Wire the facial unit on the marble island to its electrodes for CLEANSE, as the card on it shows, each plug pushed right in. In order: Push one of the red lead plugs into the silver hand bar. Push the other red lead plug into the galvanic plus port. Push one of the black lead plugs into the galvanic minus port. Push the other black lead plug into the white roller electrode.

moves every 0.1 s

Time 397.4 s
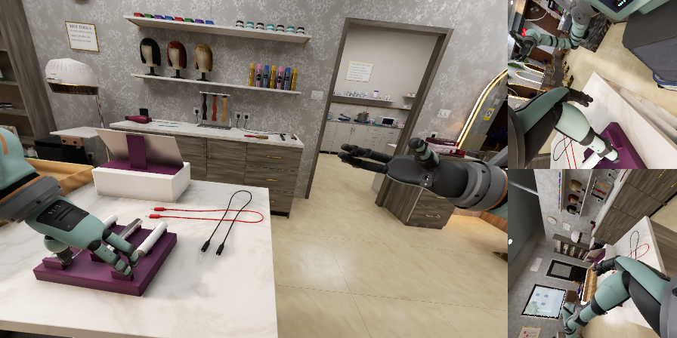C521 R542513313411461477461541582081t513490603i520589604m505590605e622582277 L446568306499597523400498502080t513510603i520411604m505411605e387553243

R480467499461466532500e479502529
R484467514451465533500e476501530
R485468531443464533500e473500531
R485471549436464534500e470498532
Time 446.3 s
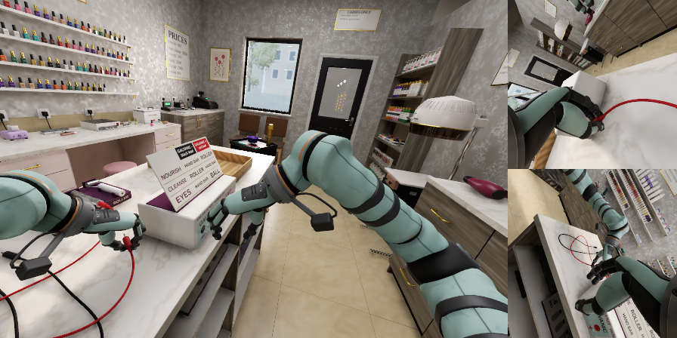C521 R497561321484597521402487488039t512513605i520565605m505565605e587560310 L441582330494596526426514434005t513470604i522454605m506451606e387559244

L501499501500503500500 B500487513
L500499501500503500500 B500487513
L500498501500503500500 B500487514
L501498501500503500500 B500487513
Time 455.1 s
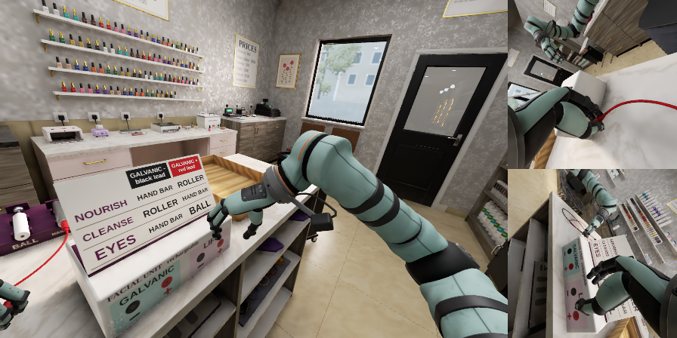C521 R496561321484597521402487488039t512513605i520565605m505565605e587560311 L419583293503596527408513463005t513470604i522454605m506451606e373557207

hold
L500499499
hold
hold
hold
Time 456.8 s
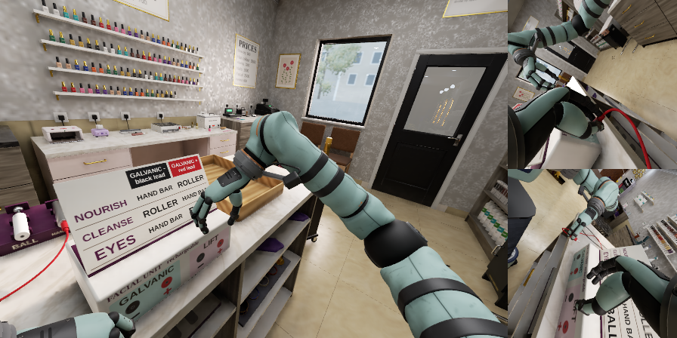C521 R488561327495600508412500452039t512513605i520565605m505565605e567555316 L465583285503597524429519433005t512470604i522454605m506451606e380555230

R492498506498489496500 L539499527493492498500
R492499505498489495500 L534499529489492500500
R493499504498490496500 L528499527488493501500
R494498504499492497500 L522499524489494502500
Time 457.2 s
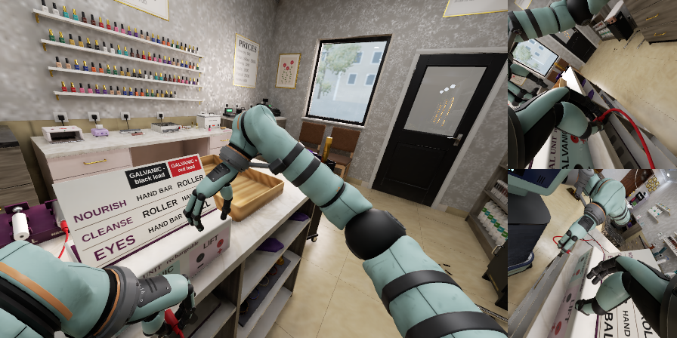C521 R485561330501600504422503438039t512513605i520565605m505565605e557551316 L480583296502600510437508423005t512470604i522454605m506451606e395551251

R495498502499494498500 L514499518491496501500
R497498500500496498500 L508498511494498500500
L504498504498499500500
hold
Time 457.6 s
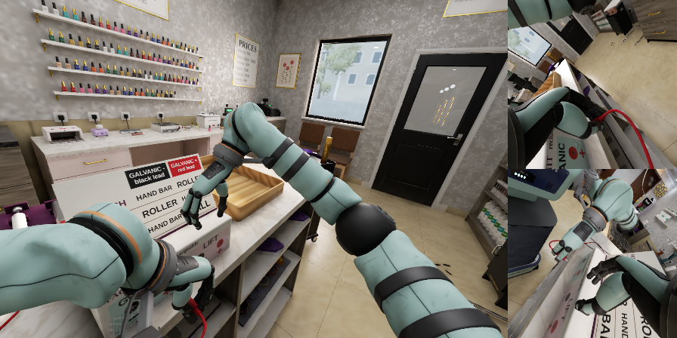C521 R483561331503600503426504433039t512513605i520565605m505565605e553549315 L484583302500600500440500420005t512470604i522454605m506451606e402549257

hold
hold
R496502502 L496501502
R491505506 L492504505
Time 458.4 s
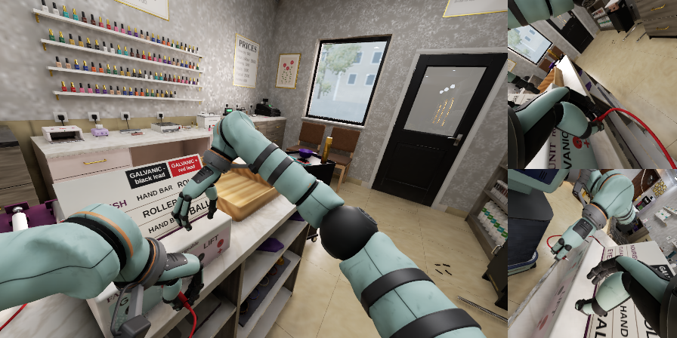C521 R477567335504600502425504434039t512513605i520565605m505565605e546552315 L478587307499600500441500419005t512470604i522454605m506451606e399553255

R499514500 L493500504501500500500
R501512499 L496498502
R501508498 L498498501
R501510499
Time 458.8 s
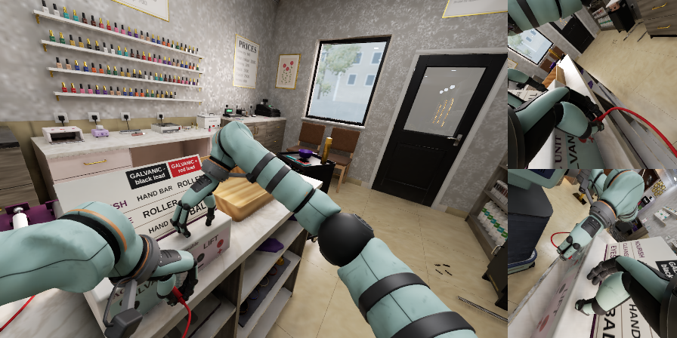C521 R476571336502600502425503434038t512513605i520564604m505564604e546555316 L475587309499600501441500419005t512470604i522454605m506451606e398554255

hold
hold
R502509501i501503502m501503502
Ri501504502m501504502
L500499501
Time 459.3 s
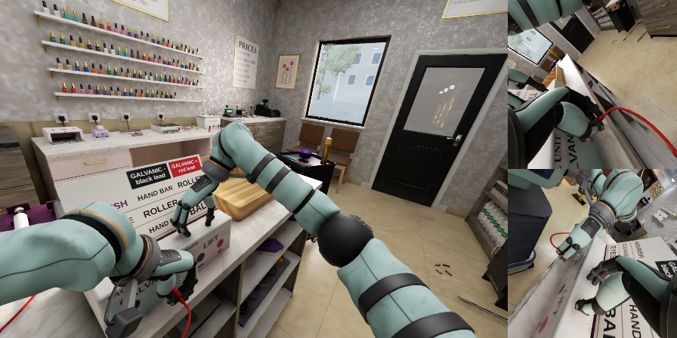C521 R476571336502600502425502434037t512513605i520563605m505563605e546555316 L475587309499600501441500419005t512470604i522454605m506451606e398554255

Rm501505502
Ri501505502
L501498501
Rm502505502
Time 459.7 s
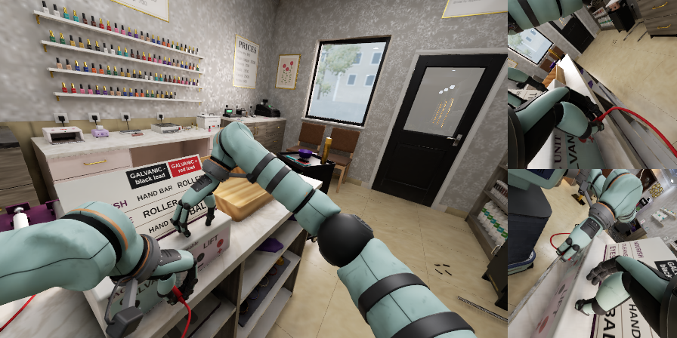C521 R476571336501600501425502434038t512513605i520563606m505564605e546555316 L475587309499600501441500419005t512470604i522454605m506451606e398554255

Ri501506501m501505501
Rm501505501
L499498500
Ri501506500m501505501 L498498500
Ri502506500m501505501 L497499501
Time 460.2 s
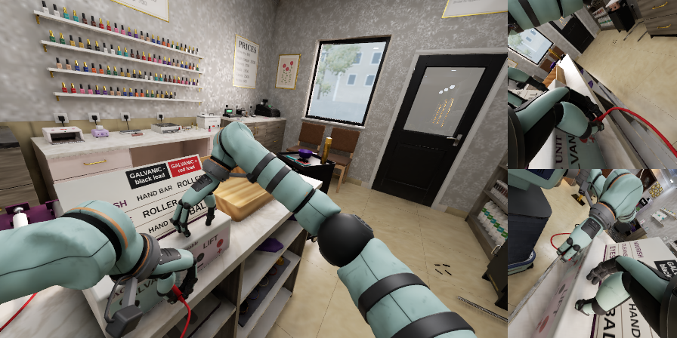C521 R476571336501600501425502434038t512513605i520564606m506565605e546555316 L475587309499600501441500419005t512470604i522454605m506451606e397554255

Ri502507500 L496499502
L496498503
L497498502
L498499501
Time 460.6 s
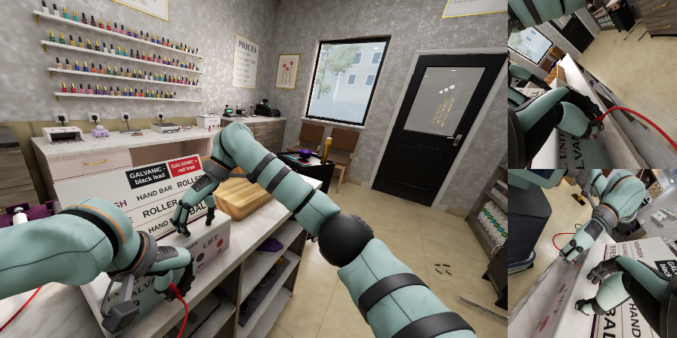C521 R476571336501600502425502434039t512513605i520565605m506565605e546555316 L474587310499600501441500419005t513470604i522454605m506451606e397554254

Rm500505502
hold
Ri502507501
hold
L497499502500501500500
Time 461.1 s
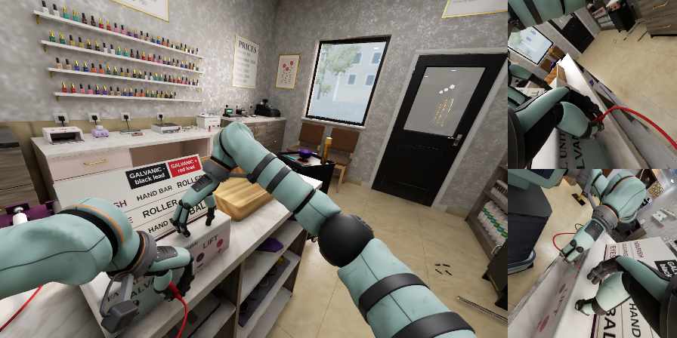C521 R476571336501600502425502434039t512513605i520565605m506565605e546555316 L473587310499600501441500420005t513470604i522454605m506451606e397554254

L496499503
L495500503500501501500
Ri502507502 L494500502500502501500
L493499502500503500500
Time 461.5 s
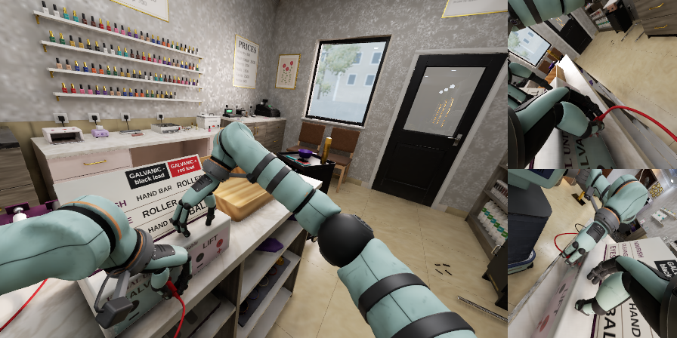C521 R476571336501600502425502434039t512513605i519565606m505566605e545555316 L472587311499600501438500421005t514469604i522453605m506450606e396555254

L493499503501503500500
L492500504
Ri503507500m500503501 L492500504500501501500
hold
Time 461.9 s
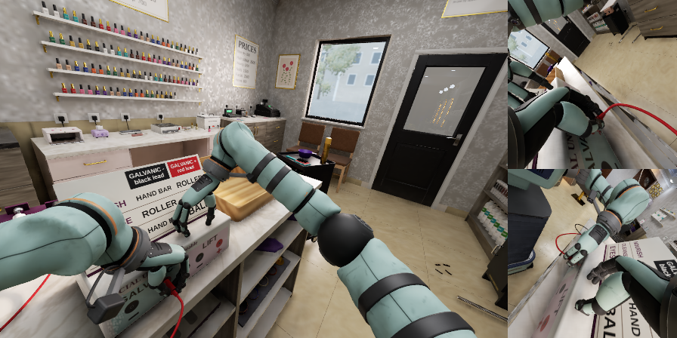C521 R476571336501600501425502434040t512513605i519565606m505566606e545555316 L470587312499600501436500423005t515468604i523451605m506449606e395556253

hold
Ri504507500
Rm500502501
R498500500500500500500
hold
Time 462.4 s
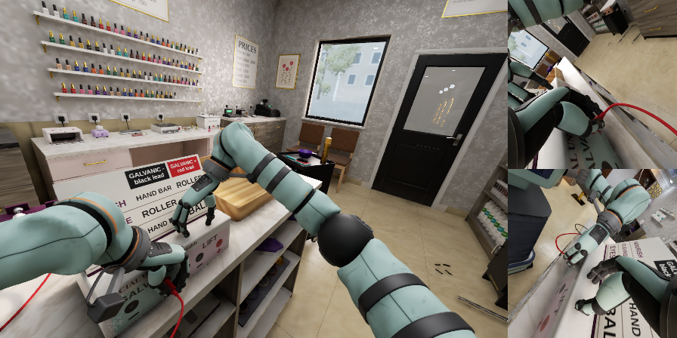C521 R475571337500600501424501434042t512513605i522569606m505567606e545555316 L470587312499600501436500424005t515468604i523451606m506449606e395556253

Ri501501500m500501501
Ri498495500m500499500
Ri497494500
Rm501498500
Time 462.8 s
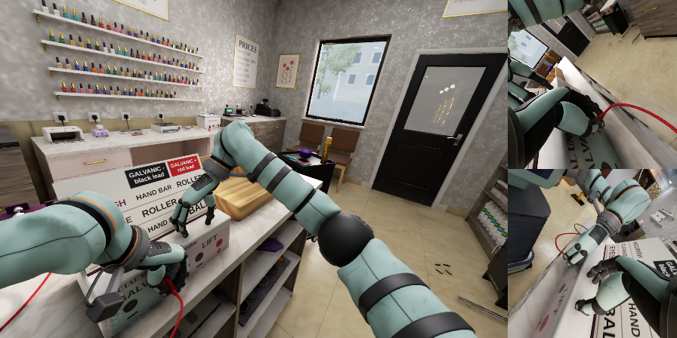C521 R475571336500600501425501434041t512513605i521568606m505567606e546555316 L470587312498600501436500423005t515468604i523451605m506449606e396555253

R501500499m501498500
R500499499500500500500
hold
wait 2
Rt500499500m500501500 L500499499t502481491i496509496m499508496
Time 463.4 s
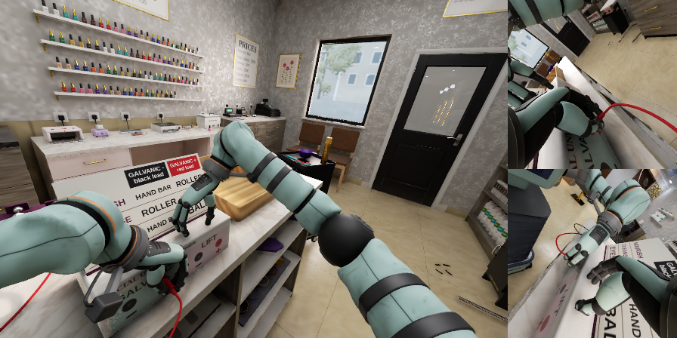C521 R476571336500600501425501434040t512513605i520566606m506565606e546555315 L470587312498600501436500423005t515468604i523451605m506449606e396555252

Rt500498500i500501500m500502500 L501499499t497509501i497494500m499496499
R502504498501499498500 L503499499t497515501i497489500m499492498
R503508498501499497500 L504498498t497516501i498489500m499492498
R503505499i501501500m500502500 L504497497500501500500t499509500i499494499m500495499
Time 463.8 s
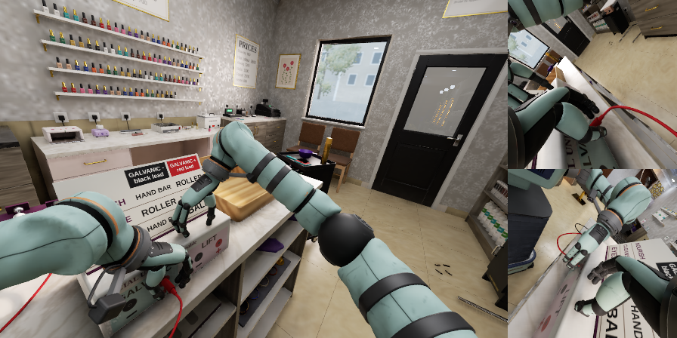C521 R476571336502600502425503434042t512512605i519566605m505566605e546555316 L471587312498600501436500423027t512481605i519441605m505442604e396555253

R503500500 L505494497t501501500i500499500m500499501
R503490499i502501500 L507488497t501497500i501502500m501501501
R502480498500500501500 L508481494
R501475497 L508474487502499499500
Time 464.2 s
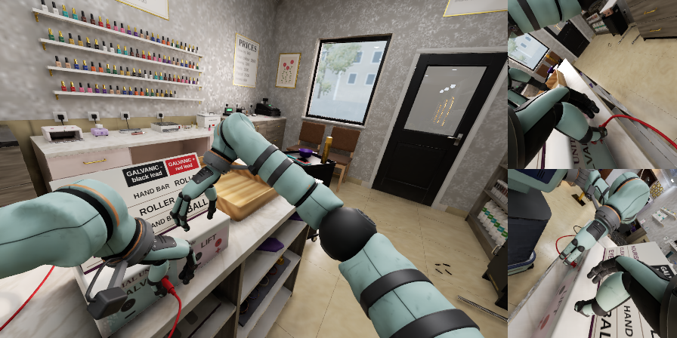C522 R476565335501600501425502434043t512511605i520567605m505568605e546552315 L474580309498600501435500424025t512480605i520442605m506442605e397551253

R501476497501500502500 L508469480504498498500
R500482496501500502500 L504468474507496497500
R499487495501501502500 L500468470510495496500
R499491495502501503500 L492471468512495496500
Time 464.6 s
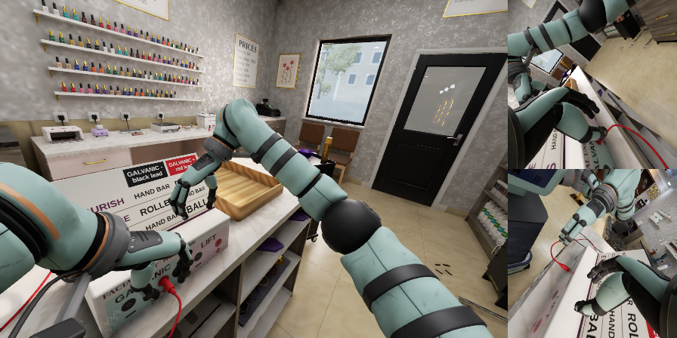C521 R476558335498600503424501435043t512511605i521567605m505568605e546548315 L475567298503599515441513421024t513479605i520442605m506442605e393543248

R499493495503500503500 L485475469513494496500
R499495494502499502500 L476482475510494497500
R498495493502500502500 L467490482507496500500
R498496494502500503500 L458498490504497502500
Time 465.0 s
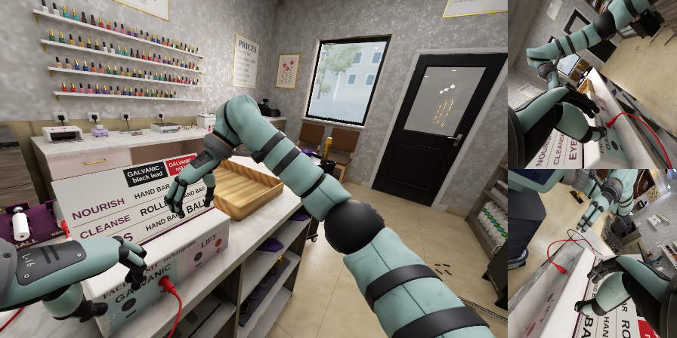C521 R475556333494600507424500435043t512511605i521567605m505568605e547548315 L462561289503596529447527419024t513479605i520442605m506442605e383540232

R497498493 L452504496501498503500
R496499492501499501500 L449506499500498504500
R495500492 L448507499500498505500
R495501492 L448508499499498505500
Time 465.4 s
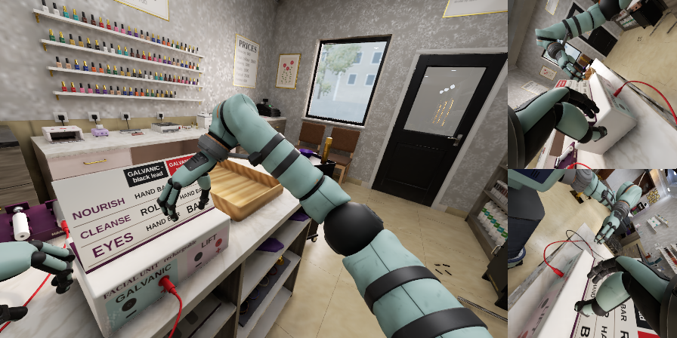C521 R473557330493599508425500434043t512511605i521567605m505568605e548549315 L439564289497595530448524418024t513479605i520442605m506442605e376543210

R496502492499500499500 L449509501499498505500
R496502493498500498500 L450510504499499504500
R496501494499500498500 L451512507498500504500
R496501495499500497500 L451514510497500503500
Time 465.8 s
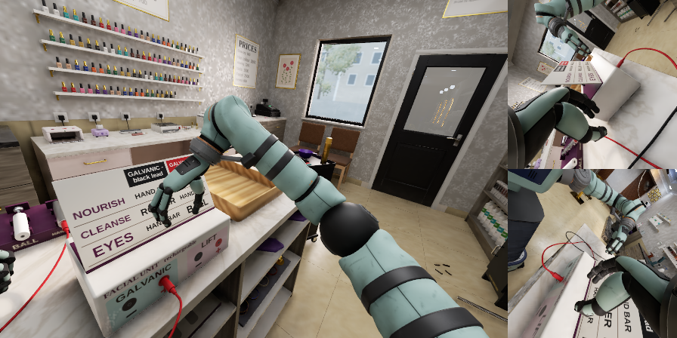C521 R471558327496600506425501434043t512511605i521567605m505568605e546549315 L416569291492596527448519417024t513479605i520442605m506442605e375543196

R496502495498500497500 L452515513496500503500
R496502495498500497500 L453516515496501503500
R496502495499500497500 L455517515496501502500
R497501495499500497500 L460515514496501502500
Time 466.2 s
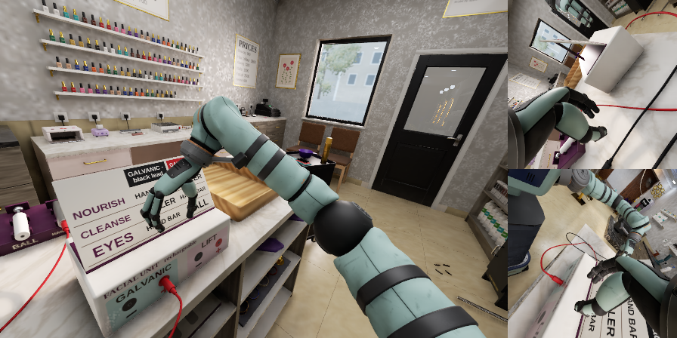C521 R468559325501600504425503434043t512511605i521567605m505568605e543548314 L395577297491597521446513417024t513479605i520442605m506442605e374547198

R498500495499500498500 L467512511497501502500
R499500497499500499500 L477508508498500502500
R500500498499500499500 L486504505
R501499498 L494501502499500501500
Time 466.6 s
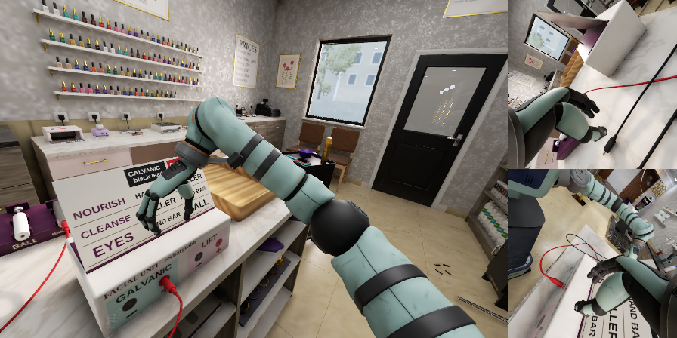C521 R467560324503600502425504434043t512511605i521567605m505568605e541548314 L385581301489598518446510417024t513479605i520442605m506442605e374551202

L500499500
hold
hold
R502499499
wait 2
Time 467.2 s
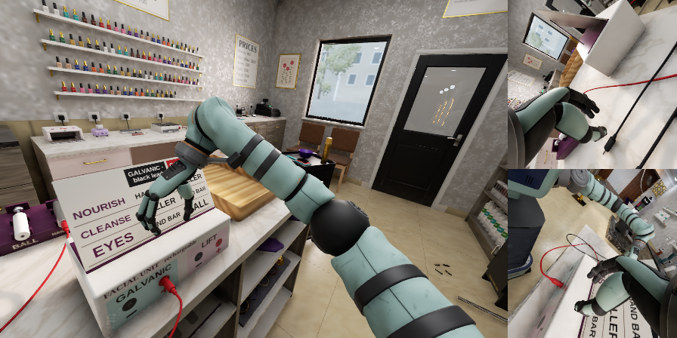C521 R468560324503600502425504434043t512511605i521567605m505568605e541548314 L385581301489598518445509417024t513479605i520442605m506442605e374551203

L502498498
hold
hold
hold
L498502501499499499500
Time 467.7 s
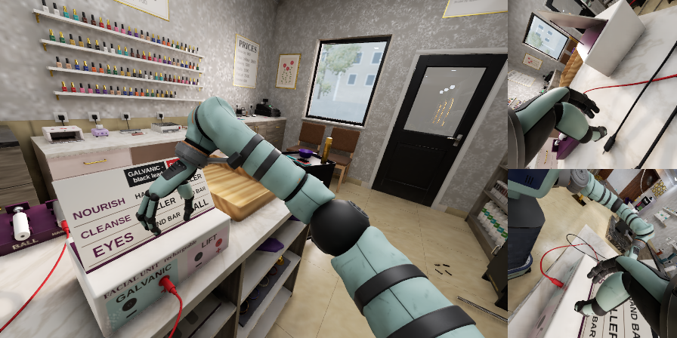C521 R468560324503600502425504434043t512511605i521567605m505568605e541548314 L385581301489598518445509417024t513479605i520442605m506442605e374551202

L495507503496497497500
L490513506493495495500
L487517508492493494500
L487518508492493495500
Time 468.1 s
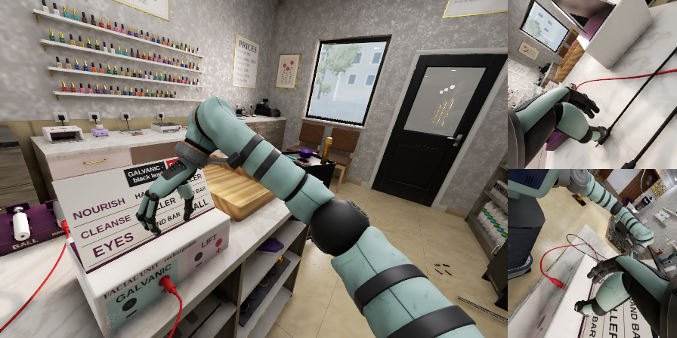C521 R467560324503600502425504434043t512511605i521567605m505568605e541548314 L381587303495600508452505412024t513479605i520442605m506442605e374554208

L489517507493494495500
L493514504495496497500
L498511501498498499500
L500508499
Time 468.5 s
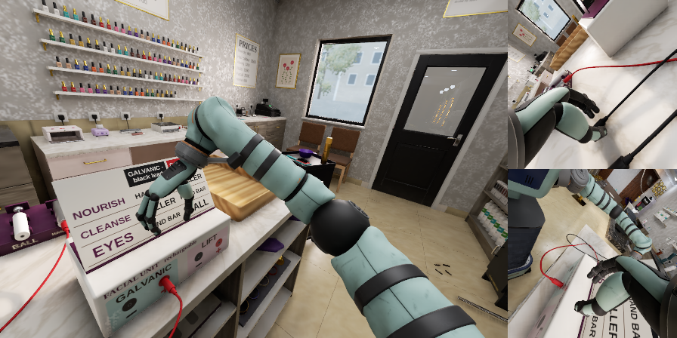C521 R468560324503600502425504434043t512511605i521567605m505568605e541548314 L377594305500600500458501409024t513479605i520442605m506442605e375557212

L501504499
L501501500
hold
hold
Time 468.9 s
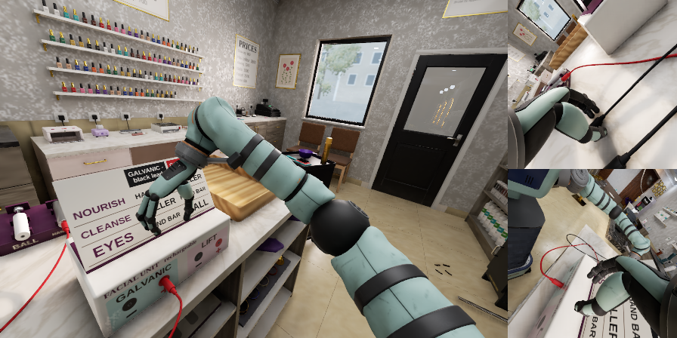C521 R467560324503600502425504434043t512511605i521567605m505568605e541548314 L377596305500600500458501409024t513479605i520442605m506442605e374558212

hold
Lt500495500i500504500m500505500
hold
L501499499500500500500i500505500m500505500
Lt500494500i500505500m500505500
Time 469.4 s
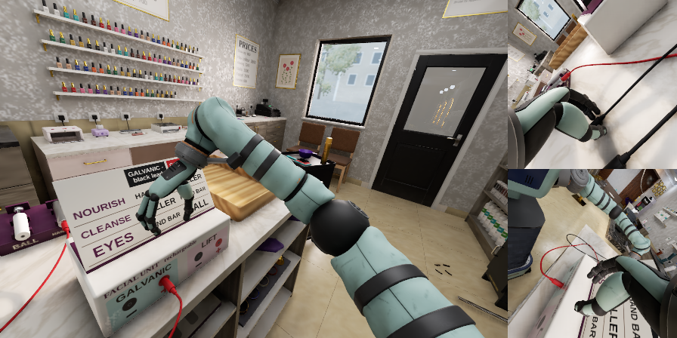C521 R467560324503600502425504434043t512511605i521567605m505568605e541548314 L377596305500600500458500409018t513477605i520446605m506447605e374558213

Lt500494500i500505500m500505500
Lt500494500i500505500m500506500
Lt500492499i500505500m500506500
Lt500497499i500505500m500501500
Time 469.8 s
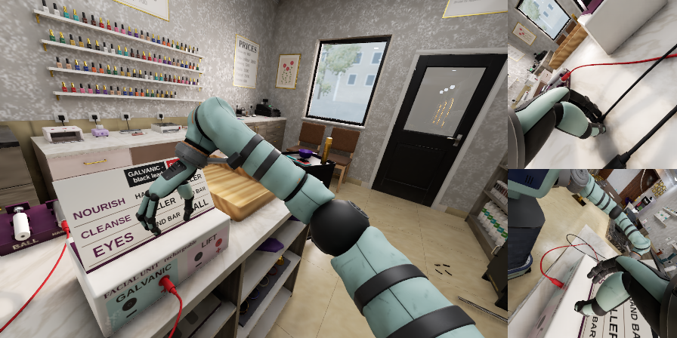C521 R467560324503600502425504434043t512511605i521567605m505568605e541548314 L377596305500600500458500409009t513474605i520452605m506452606e374558213

Li500506500
Lt501489497i499503499m499505498
Lt502478492i497507496m499511495
Lt504468486i496512494m498516492
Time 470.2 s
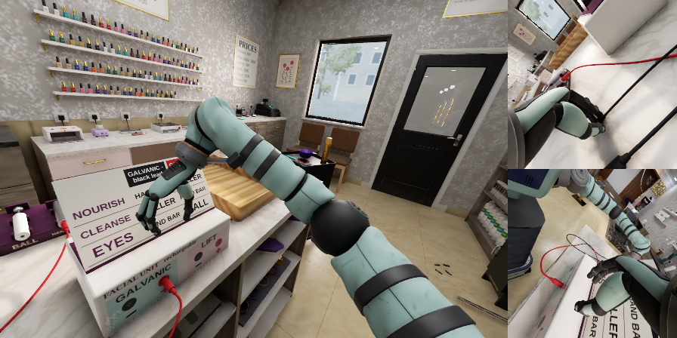C521 R467560324503600502425504434043t512511605i521567605m505568605e541548314 L377596305500600500458500409007t513473605i520454606m506453606e374558212

Lt504467484i497514493m498516491
Li497514493
hold
Li495512494
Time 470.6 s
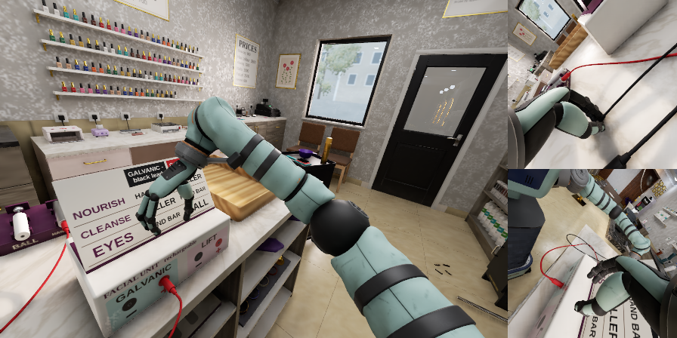C521 R467560324503600502425504434043t512511605i521567605m505568605e541548314 L377596305500600500458500409005t513472605i519454605m508453605e374558212

hold
Lt505468485
Lm497511495
hold
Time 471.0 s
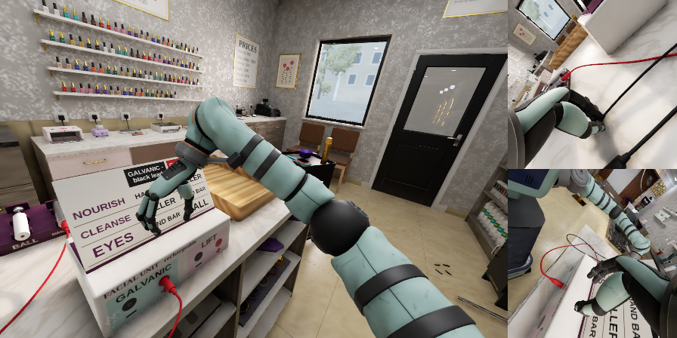C521 R467560324503600502425504434043t512511605i521567605m505568605e541548314 L377596305500600500458500409005t513472605i520454605m507453606e374558212

Lm497511494
Lt503469485
Li497515493m499512494
hold
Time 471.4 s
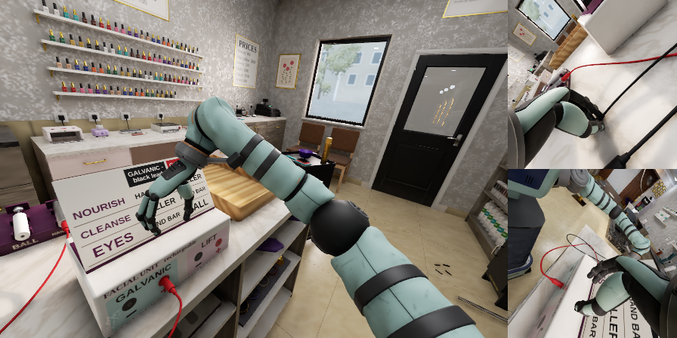C521 R467560324503600502425504434043t512511605i521567605m505568605e541548314 L377596305500600500458500409005t513471605i521453605m504452606e374558212

hold
hold
Lt506469485
hold
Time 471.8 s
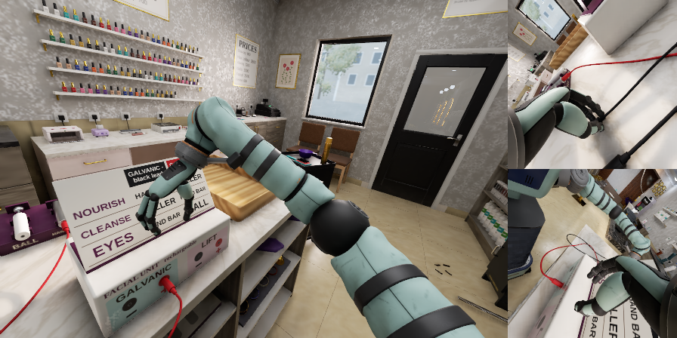C521 R467560324503600502425504434043t512511605i521567605m505568605e541548314 L377596305500600500458501409005t512471605i524456604m505451606e374558212

Lt507469485
hold
L502499499t508470485
L502496499m499510495
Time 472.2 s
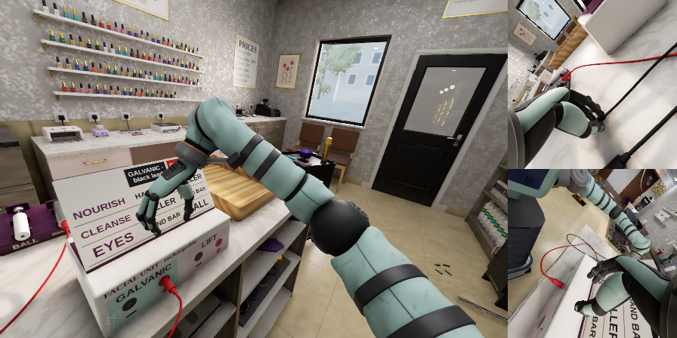C521 R467560324503600502425504434043t512511605i521567605m505568605e541548314 L377596305500600500458501409005t512471605i524456604m505451606e374558212

L502491499
L505485498501501501500
L510482496502501502500
L517481493504502503500
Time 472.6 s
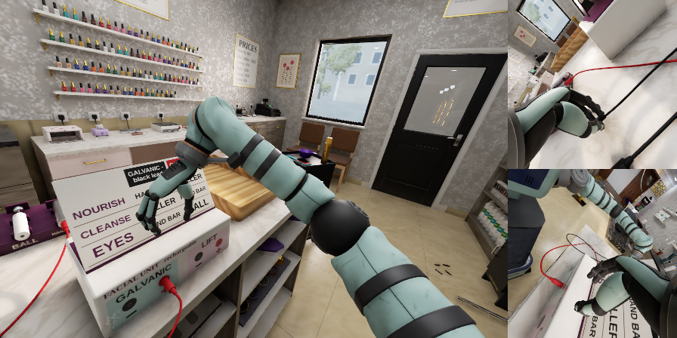C521 R468560324503600502425504434043t512511605i521567605m505568605e541548314 L379591304499600502457501410000t516464603i522460603m504451606e375556211

L523481491506504503500t503477487
L529485489507505504500t503478487
L533489488507506504500
L522494492504504502500
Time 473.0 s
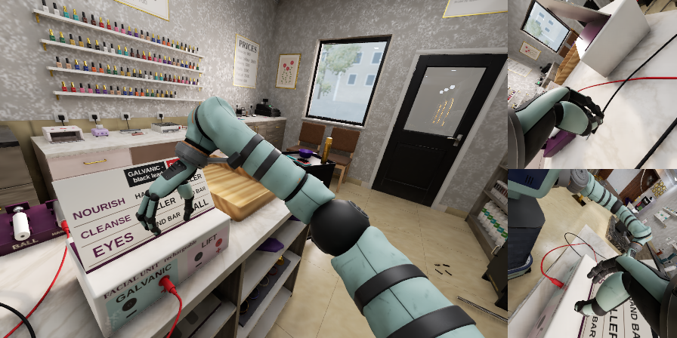C521 R468560324503600502425504434043t512511605i521567605m505568605e541548314 L391585300493599512451507413000t516463602i523459603m503450607e374552204

L508497498
hold
hold
hold
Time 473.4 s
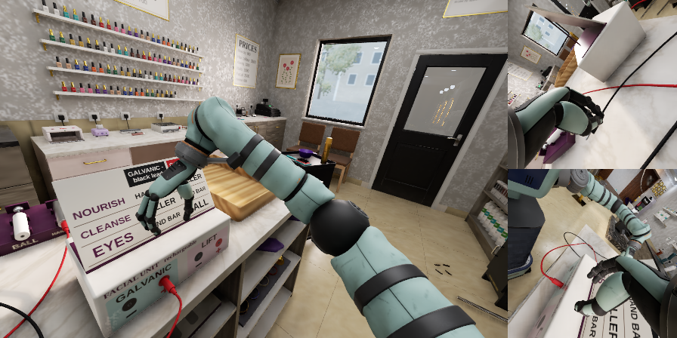C521 R467560324503600502425504434043t512511605i521567605m505568605e541548314 L392585300493599513450508414000t516463602i523459603m503450607e374552203

L502501499
L502504499
L501508499
L501512499
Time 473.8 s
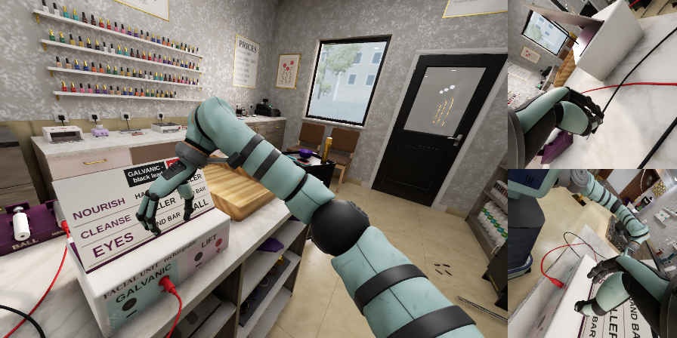C521 R467560324503600502425504434043t512511605i521567605m505568605e541548314 L392587300493599513450508414000t516463602i523459603m503450607e374553203

L501513499
L501512500
L502509500
L501506499
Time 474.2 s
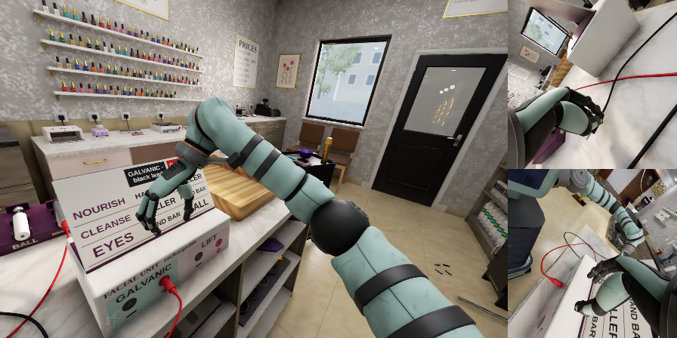C521 R468560324503600502425504434043t512511605i521567605m505568605e541548314 L392593300493599513450508414000t516462602i523459603m503450607e374555203

L501502499
hold
hold
Lt498498500i497503499m502501499
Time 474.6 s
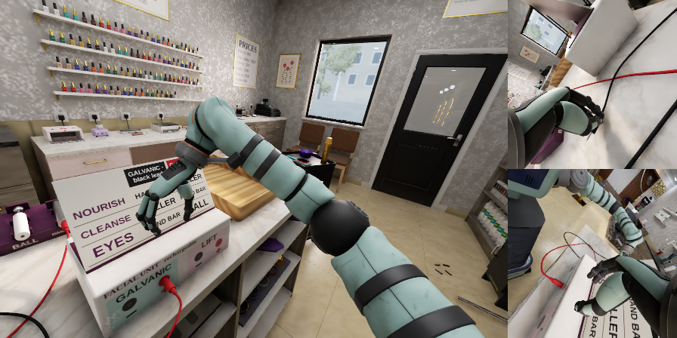C521 R468560324503600502425504434043t512511605i521567605m505568605e541548314 L392594300493599513450508414000t516462602i523459603m503450607e373555203

Lt496515502i499487502m501494498
Lt496517502i498483502m502491498
Li499485502
Li499489501
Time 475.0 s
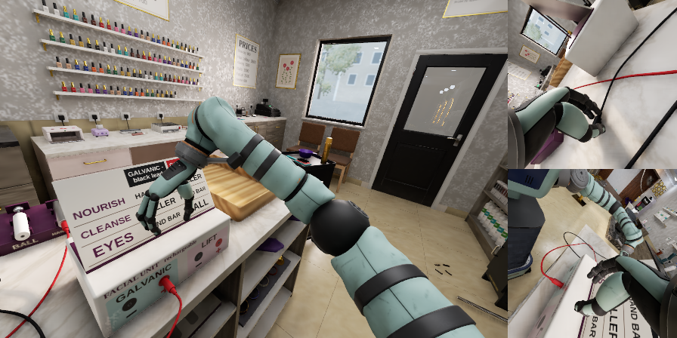C521 R468560324503600502425504434043t512511605i521567605m505568605e541548314 L392594300493599513450508414020t512477604i521445605m505442605e373555203

Li499495500m500499500
Lt501501501i499500500m500501501
hold
Lt500499500m500501500
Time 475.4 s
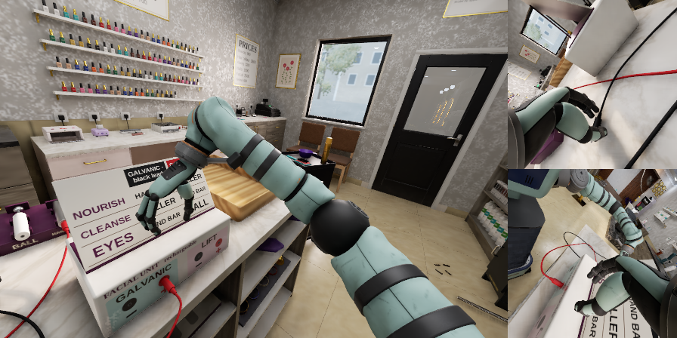C521 R467560324503600502425504434043t512511605i521567605m505568605e541548314 L392594300493599513450508414025t513480605i520441606m506442605e373555203

hold
L501496499
L501491499
L502487499500499500500
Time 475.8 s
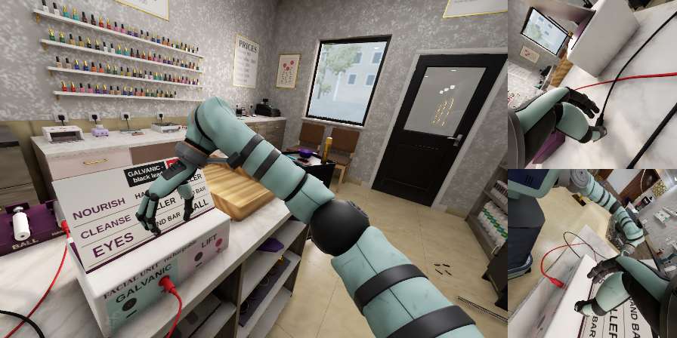C521 R468560324503600502425504434043t512511605i521567605m505568605e541548314 L392592300493599513450508414024t512479604i520442606m506442605e374555203

L502485499501495500500
L502486500502491499500
L502488500503487499500
L502489499504484499500
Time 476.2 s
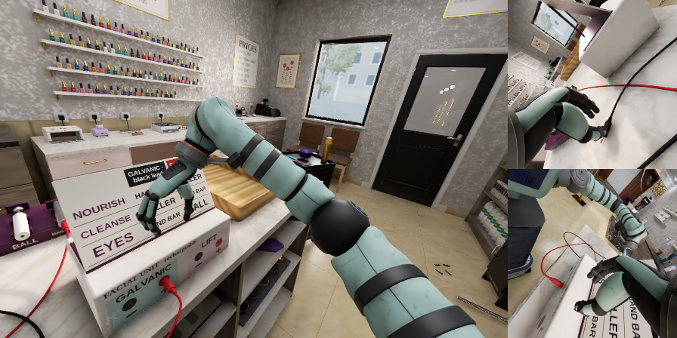C521 R468560324503600502425504434043t512511605i521567605m505568605e541548314 L393587300492599515464511407024t512479604i520442606m506442605e374552201

L503490499505484499500
L503491500504485499500
L503493500503488499500
L502494500502491499500
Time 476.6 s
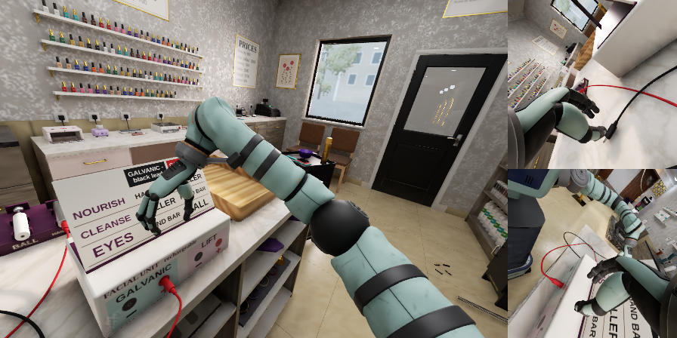C521 R467560324503600502425504434043t512511605i521567605m505568605e541548314 L393584301490598519484517403024t512479604i520442606m506442605e374549199

hold
L501497499
hold
hold
L501502500498498499500
